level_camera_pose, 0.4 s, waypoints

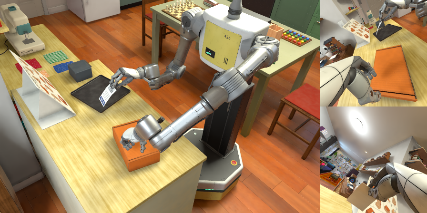R -209 908 1158, -75 55 -38, -49 -84 -24, 0, tips 17 43 134, 26 56 135, 7 56 136, -11 45 61. L -66 960 794, 14 99 2, 82 -11 -56, 44, tips 14 -21 134, 25 -81 135, 6 -81 136, -11 -82 131. Camera 1096, 3 67 74, 100 -4 0
R448727539425555462451416476000t500500500i500500500m500500500r500500500 L483740448514599502582489444044t500500500i500500500m500500500r500500500

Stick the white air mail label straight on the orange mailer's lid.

R466728507427560466445420475000t499507498i499497499m500496498 Lt500499500
